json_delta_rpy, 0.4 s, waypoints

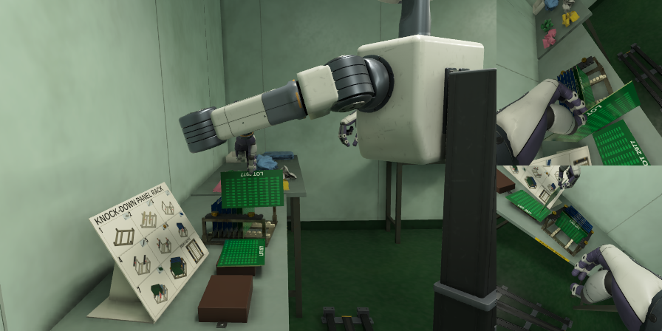R 480 -300 1174, 0 0 -100, 64 76 0, 11, tips 15 34 124, 23 60 125, 6 60 125, -10 40 66, -22 39 59. L 573 124 1112, -9 6 -99, -81 58 11, 0, tips 15 -40 124, 23 -52 125, 7 -51 125, -11 -42 56, -22 -42 51. Base. Camera -451 847 1336, 81 -56 -16, -58 -82 -5

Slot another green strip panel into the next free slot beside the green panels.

{"right": {"position": {"x": 0.0, "y": -0.1, "z": -0.1}, "thumb": {"thumb_x": 0.0, "thumb_y": 0.1, "thumb_z": 0.0}, "index": {"index_x": 0.0, "index_y": 0.3, "index_z": 0.2}, "middle": {"middle_x": 0.0, "middle_y": 0.8, "middle_z": 0.1}, "ring": {"ring_x": 0.0, "ring_y": 0.1, "ring_z": -0.4}, "little": {"little_x": 0.2, "little_y": -0.1, "little_z": 0.0}}, "left": {"position": {"x": 50.1, "y": -51.5, "z": 5.0}, "rotation": {"roll": -2.9, "pitch": -3.9, "yaw": 36.7}, "thumb": {"thumb_x": 2.0, "thumb_y": -19.1, "thumb_z": -8.2}, "index": {"index_x": -1.6, "index_y": 8.0, "index_z": -3.4}, "middle": {"middle_x": -1.5, "middle_y": 9.4, "middle_z": -5.4}, "ring": {"ring_x": -0.2, "ring_y": -0.2, "ring_z": -0.3}, "little": {"little_x": 0.4, "little_y": 0.0, "little_z": -0.1}}}
